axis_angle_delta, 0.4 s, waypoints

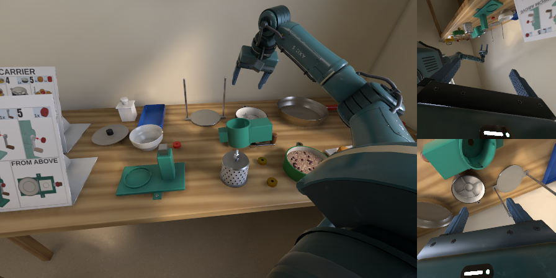R 525 -531 213, 38 -10 -92, 59 79 16, 85. L 341 299 294, 27 -94 -23, 90 16 41, 110. Base. Head -36 39. Camera 99 -50 466, 63 -46 -63, -59 -81 0

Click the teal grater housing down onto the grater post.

right position: -2.9 -1.3 -2.3; rotation: 0.63 0.24 -0.74 26.2
left position: 0.0 0.0 0.0
base: 0.0 0.0 0.0
